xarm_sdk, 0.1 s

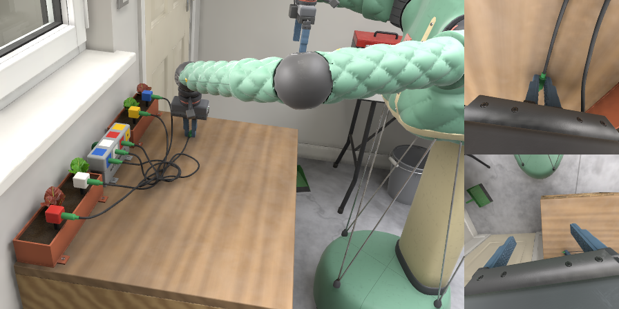R 483 -80 302, 0 0 -100, 0 100 0, 110. L 810 17 15, -3 -17 -98, 99 -16 0, 12. Camera 777 1307 710, -7 -86 -51, -100 4 8
right.set_servo_cartesian([482.6, -80.3, 302.1, -180.0, -0.1, -180.0])
right.set_gripper_position(850)
left.set_servo_cartesian([810.4, 17.0, 15.3, -179.9, 10.1, 80.6])
left.set_gripper_position(89)

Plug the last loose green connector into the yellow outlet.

right.set_servo_cartesian([483.0, -80.4, 301.8, -179.9, -0.2, -180.0])
left.set_servo_cartesian([810.7, 17.0, 35.8, -179.8, 10.1, 81.3])
left.set_gripper_position(2)
